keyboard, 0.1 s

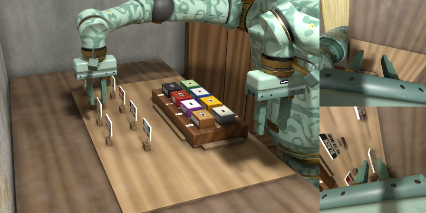R -181 449 1017, -1 100 0, -94 0 -34, 22. L 228 382 720, 0 100 -1, -94 0 -34, 45. Base. Camera 541, 0 42 91, 100 1 0

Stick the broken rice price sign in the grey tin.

R> f5
